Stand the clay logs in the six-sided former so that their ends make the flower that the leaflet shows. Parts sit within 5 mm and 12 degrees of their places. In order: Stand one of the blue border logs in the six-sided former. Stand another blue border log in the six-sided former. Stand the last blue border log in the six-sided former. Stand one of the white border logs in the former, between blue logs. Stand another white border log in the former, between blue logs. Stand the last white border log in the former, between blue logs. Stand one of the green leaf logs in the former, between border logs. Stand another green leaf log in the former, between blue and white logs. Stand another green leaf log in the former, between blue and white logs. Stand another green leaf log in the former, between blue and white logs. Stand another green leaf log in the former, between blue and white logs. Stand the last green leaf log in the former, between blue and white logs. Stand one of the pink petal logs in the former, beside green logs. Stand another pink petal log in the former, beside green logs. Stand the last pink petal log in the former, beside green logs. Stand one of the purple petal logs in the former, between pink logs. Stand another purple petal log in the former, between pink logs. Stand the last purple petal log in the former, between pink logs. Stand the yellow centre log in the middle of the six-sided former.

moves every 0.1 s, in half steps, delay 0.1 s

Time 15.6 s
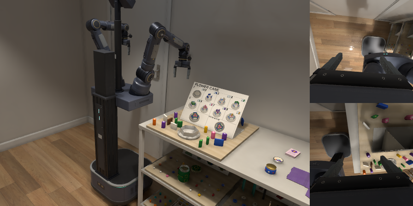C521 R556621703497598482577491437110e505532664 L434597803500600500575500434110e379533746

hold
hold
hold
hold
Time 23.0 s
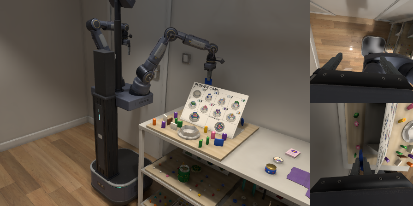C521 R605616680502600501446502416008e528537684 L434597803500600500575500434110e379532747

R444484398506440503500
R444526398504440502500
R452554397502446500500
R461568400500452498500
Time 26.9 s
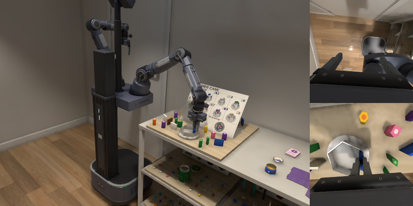C521 R572678593500600499574500433008e548568647 L434597803500600500575500434110e379533747

R498498500500500500517
hold
hold
hold
R500492500
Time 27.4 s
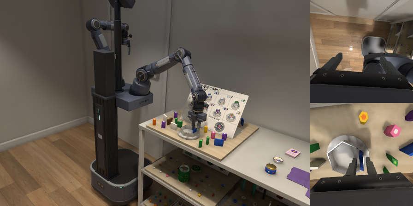C521 R572678593500600499574500433025e548568647 L434597803500600500575500434110e379533747

R502470500500508500500
R504448498500520498500
R509454493500546498500
R517476486500568498500
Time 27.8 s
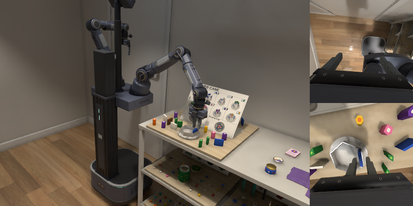C521 R573670592500600499562499421025e547565649 L433597803500600500575500434110e379533747

R522494483502580496500
R522496483502584496500
R520498484502586496500
R522498483502586496500
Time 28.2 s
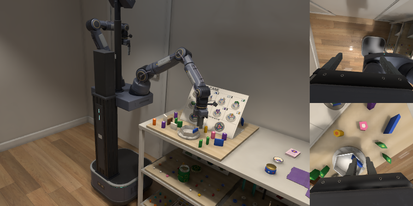C521 R578670588502600499506499400025e550570649 L434597803500600500575500434110e379533747

R520498484502584496500e521530506
R522498483502586496500
R523498485504584496500
R522498483503586494500
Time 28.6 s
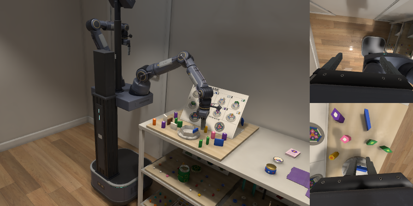C521 R584670585504600499448501415025e554576650 L434597803500600500575500434110e379533747

R520498484503584494500
R522496483505586493500
R520496484506586495500
R520498484506584495500
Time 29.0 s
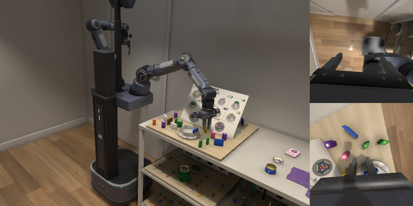C521 R588669581507600498412506454025e555580649 L434597803500600500575500434110e379533747

R522498483508586495500
R522498483507586493500
R522498483507586493500
R522498483507586493500e505530491
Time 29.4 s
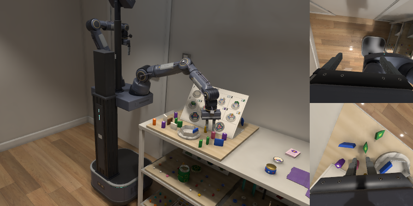C521 R592669578510600498401510513025e556585647 L434597803500600500575500434110e379533747

R522498483509586493500e505534487
R522498483509586495500
R522496483509586495500
R522498483509586493500
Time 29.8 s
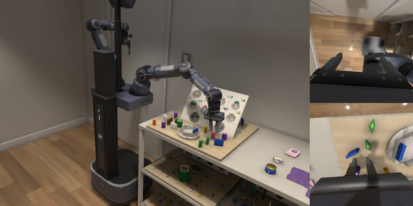C521 R598669574512599498428510568025e557592644 L434597803500600500575500434110e379533747

R522496481509586493500
R520498484511584493500
R520498484511582493500
R519502486511574493500
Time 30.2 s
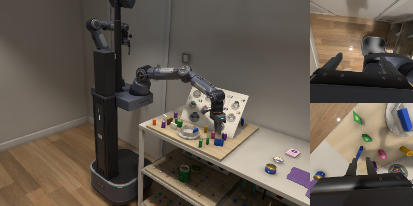C521 R603669570515599497488505599025e555598638 L434597803500600500575500434110e379533747

R517508488509562495500
R511516493508546495500
R506510495504526498500
hold
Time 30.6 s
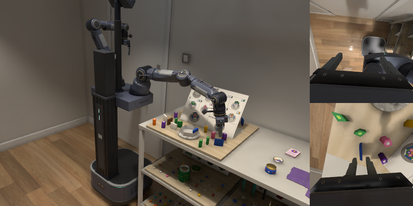C521 R606672568517598497521499598025e553602635 L434597803500600500575500434110e379533747

hold
hold
R500518502
R500538502498500500500
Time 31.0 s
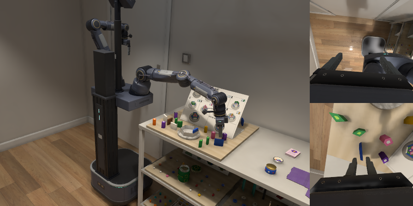C521 R606672568517598497523499597025e552603634 L434597803500600500575500434110e379533747

R500544500
R500534500
R498520500
hold
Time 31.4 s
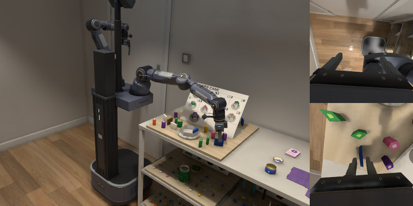C521 R606681568517599496523500597025e552609633 L434597803500600500575500434110e379533747

hold
hold
R498496500500500498482
hold
R498498502
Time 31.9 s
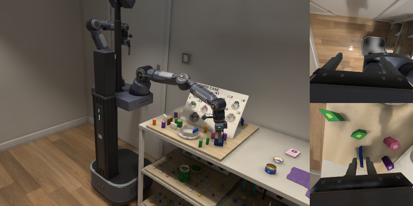C521 R606681568517598496523500597025e552608634 L434597803500600500575500434110e379533747

hold
hold
hold
R498480500
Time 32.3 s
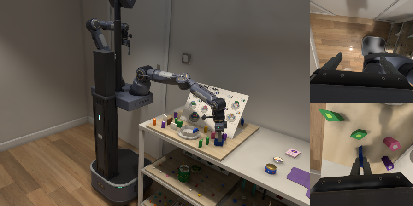C521 R606681568518598496523500597009e552608634 L434597803500600500575500434110e379533747

R498446500500500500497
R494418503500496502500
R487404508498490502500e508444517
R470424517498470504500e512440533
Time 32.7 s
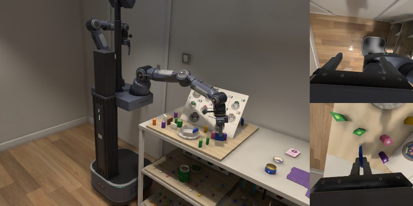C521 R605667568517599496520500598008e553599636 L434597803500600501575500434110e379533747

R447458530497440508500e515438543
R430490540497422510500e513442547
R422498543497414510500e509444543
R422498543499414508500e502448534
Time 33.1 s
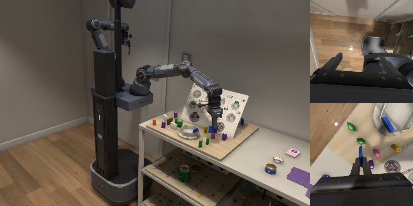C521 R592662575512599501470503595008e556586645 L434597803500600501575500434110e379533747

R420498543501412508500
R420498543503412506500
R420500543503412506500
R424498543504414504500
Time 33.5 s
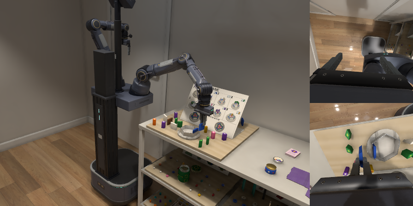C521 R576662584505600507420500560008e554575651 L434597803500600501575500434110e379533747

R422498543506412503500
R420498541508412501500
R422498541510414499500e479462506
R428502538510420499500
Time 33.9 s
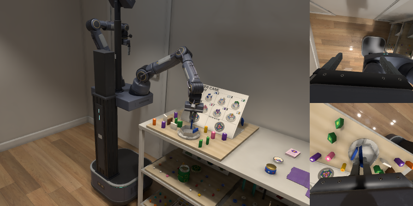C521 R563662592499599513400498509008e550568652 L434597803500600501575500434110e379533747

R443510530508436499500
R462514520506458499500
hold
hold
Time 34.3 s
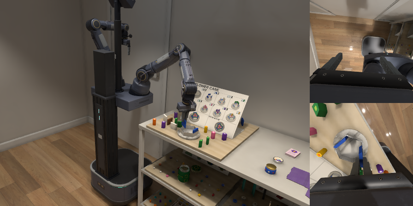C521 R552664598494598516405500469008e547563653 L434597803500600500575500434110e379533747

hold
R500516504
R502536504
R500544504
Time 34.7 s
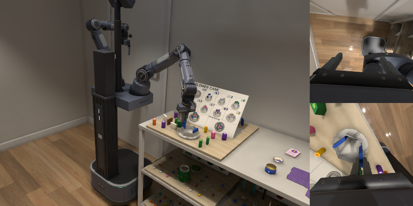C521 R553667598494598517405500469008e548565652 L433597803500600500575500434110e379533747

R498540502
R496536500
R494532499
R494520499
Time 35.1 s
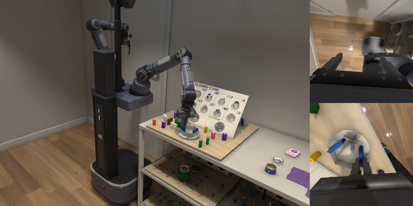C521 R553675598494598517405499470008e550569650 L434597803500600500575500434110e379533747

R496506500
hold
hold
R498498500500500500512
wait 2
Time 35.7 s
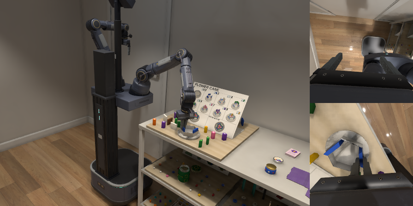C521 R552677598494598517405500469008e550570649 L434597803500600500575500434110e379533747

hold
R498494502500498498500
R498468504498490496500
R499442506495478494500
